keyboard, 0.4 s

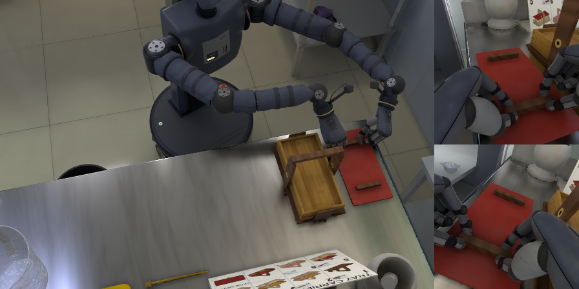R 465 1521 851, 38 93 -5, 22 -14 -96, 0, tips 16 36 124, 16 58 125, 7 44 72, -10 40 63, -21 39 57. L 537 1522 867, -59 77 -25, -23 14 96, 0, tips 16 -35 124, 16 -58 126, 7 -44 71, -10 -40 63, -21 -39 57. Base. Camera 2396, 1 87 49, 100 -1 0

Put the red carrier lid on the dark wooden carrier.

R> r18 w1 k4 l1 thumb -3 -16 10 index -4 15 10 middle 0 0 -4 ring 0 0 -4 little 0 0 -3 L> r18 k4 l1 x1 thumb -2 13 9 index -2 -12 10 middle 0 0 -4 ring 0 0 -3 little 0 0 -2
